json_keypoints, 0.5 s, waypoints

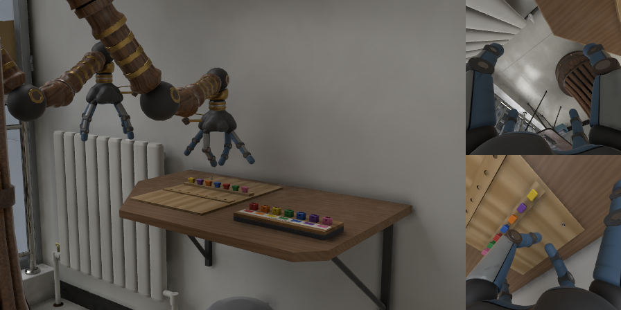R 715 -305 85, -1 -1 -100, 98 -18 -1, 16, tips 0 -18 179, 146 0 158, 0 18 179, -146 0 158. L 592 85 175, 0 0 -100, 0 -100 0, 195, tips 0 110 179, 110 0 179, 0 -110 179, -110 0 179. Camera -939 -1261 432, 87 47 -17, 48 -88 0
{"right": {"points": [716.3, -304.5, 205.1, 697.2, -302.2, 85.3, 732.9, -308.6, 85.0], "thumb": [0.0, -18.3, 178.7], "index": [145.7, 0.0, 157.7], "middle": [0.0, 17.7, 179.2], "ring": [-146.0, 0.0, 157.6]}, "left": {"points": [591.9, 84.4, 294.8, 591.8, -23.1, 174.6, 591.8, 192.3, 175.0], "thumb": [0.0, 109.8, 178.8], "index": [109.7, 0.1, 178.8], "middle": [0.0, -109.8, 178.8], "ring": [-109.8, 0.0, 178.8]}}

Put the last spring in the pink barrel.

{"right": {"points": [748.8, -259.2, 188.4, 730.6, -256.1, 68.4, 766.5, -262.5, 68.4], "index": [145.8, 0.0, 157.6], "middle": [0.0, 17.8, 179.2], "ring": [-145.3, 0.0, 157.5]}, "left": {"points": [591.7, 84.4, 294.8, 591.6, -23.1, 174.7, 591.5, 192.3, 175.0]}}
